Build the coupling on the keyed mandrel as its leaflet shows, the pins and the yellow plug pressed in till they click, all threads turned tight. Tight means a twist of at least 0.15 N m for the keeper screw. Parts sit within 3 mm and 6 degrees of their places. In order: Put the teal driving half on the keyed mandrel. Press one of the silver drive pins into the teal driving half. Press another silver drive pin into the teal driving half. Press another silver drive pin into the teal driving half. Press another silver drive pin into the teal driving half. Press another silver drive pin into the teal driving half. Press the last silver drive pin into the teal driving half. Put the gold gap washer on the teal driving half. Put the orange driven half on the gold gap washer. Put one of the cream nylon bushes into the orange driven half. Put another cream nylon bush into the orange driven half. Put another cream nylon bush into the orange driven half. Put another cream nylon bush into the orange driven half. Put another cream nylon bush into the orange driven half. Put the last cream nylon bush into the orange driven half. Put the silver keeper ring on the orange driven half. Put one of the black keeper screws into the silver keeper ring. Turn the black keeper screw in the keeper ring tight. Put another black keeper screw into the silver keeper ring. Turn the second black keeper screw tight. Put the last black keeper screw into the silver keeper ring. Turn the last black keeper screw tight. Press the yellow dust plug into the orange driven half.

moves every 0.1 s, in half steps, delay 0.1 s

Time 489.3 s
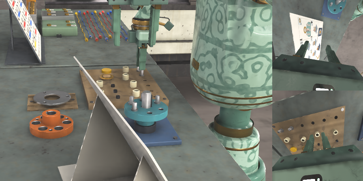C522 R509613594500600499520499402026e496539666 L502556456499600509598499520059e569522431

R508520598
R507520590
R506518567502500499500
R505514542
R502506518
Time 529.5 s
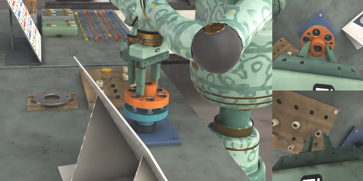C522 R505620569500600500566500425034e489551638 L512604514500600501438501422047e541554447

L504502499
L504502499
L502502499
L504502499
L504504499
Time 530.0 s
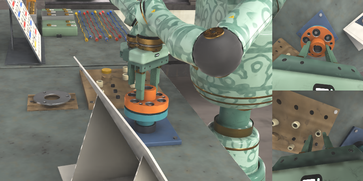C522 R505620569500600500566500425034e489551638 L512607514500600501438501422047e542556448

L504504499
hold
L503504497
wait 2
L502490499
hold
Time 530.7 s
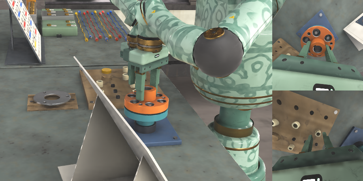C522 R505620569500600500566500425034e489551638 L512608514499600501438500422047e542557448

hold
hold
L503490501
hold
hold
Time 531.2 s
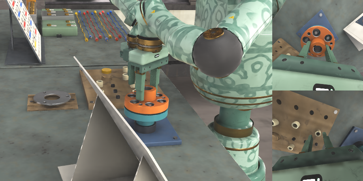C522 R505620569500600500566500425034e489551638 L512607514500600501438501422047e542556448

hold
R502512499500498500500 L503498501500500500510
R504522499 L503496501
R504522499 L502488499
R502516499 L501478496500498500500
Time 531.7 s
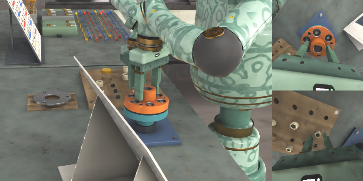C522 R505624569501600500567500426034e489553637 L512606514499600501438500422057e541556448

R500508500 L500462485502486499500
R500502500498500501466 L498450473502470499500
L495446458501448497500
R502496499 L492448442503430497503
R501486497 L489448430504420499500
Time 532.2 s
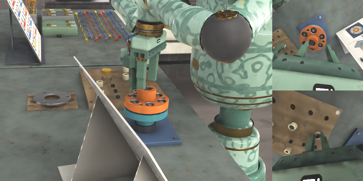C522 R505625569500600500567499426021e490554637 L511595507500600502463502407057e544547443

R503472491 L488446428504414499500
R510456472 L488446428503414497500
R514444452 L486446429503414495500
R520440431 L488448428503414495500
R525440419 L488448428503416497500
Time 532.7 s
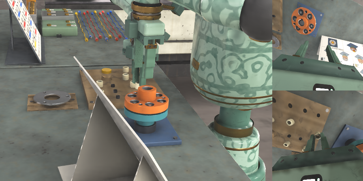C522 R507615561500600500567499426020e488550632 L508581488499600505541505409060e557534434

R528440414 L488446428503416497500
R527442412 L488446428505414494500
R527444412 L489446430505414494500
R525446413 L489446430503416495500
R526462414 L489450432502418493500
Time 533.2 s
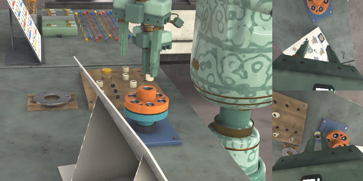C522 R514599537500600500567500426020e488542607 L504566468497600508594505467060e567527431

R524482423 L489456438502424493500
R518508442 L491468452503442495500
R510528465 L495482470501464497500
R504534486 L498492486500482500500
R499528498
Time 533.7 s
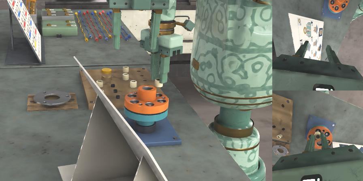C522 R519600521500600500567500425020e495541589 L502558455497600509598501520060e570523431

R501516502
hold
hold
hold
R500502500
R500506500
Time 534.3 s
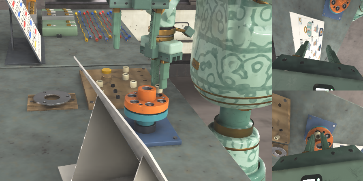C522 R519602522500600499567499426020e495543590 L502558455497600509598501521060e570523431

R500510500 L500498500
R500510500501500502500
R500510500
R502512499e503514501
R503512501
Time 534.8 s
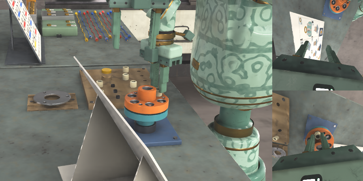C522 R519605521500600500567500426020e496544589 L502558455497600509598501521060e570523431

R500512500
R500514500
R500514500
hold
hold
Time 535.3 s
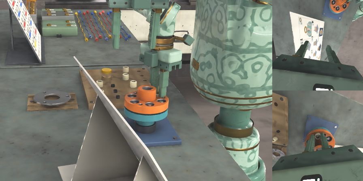C522 R519608522500600500567500426020e496547589 L502558455497600509598501521060e570523431

R502500499500500500510
R502500499500500500507
hold
R499484503500498500500
R497464505
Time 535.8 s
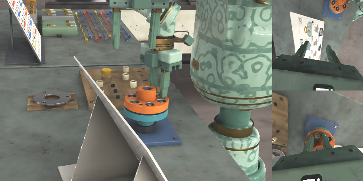C522 R519608521500600500567500426027e496547589 L502558455497600509598501521060e570523431

R484456517500490500500
R469458535500482500500
R452474555500472500500
R439498572500462500507
R434520577502458499500
